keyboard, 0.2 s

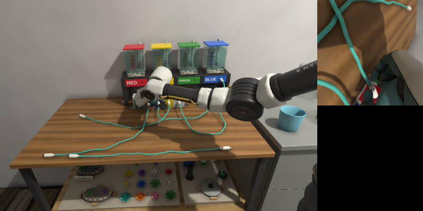R -64 439 795, 18 75 64, -97 26 -2, 8, tips 18 31 107, 18 64 108, 7 44 74, -10 40 66, -21 39 59. Base. Camera 466, -2 48 88, 100 4 0

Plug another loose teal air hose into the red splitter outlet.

> a1 x7 thumb 0 3 0 index 1 -2 0
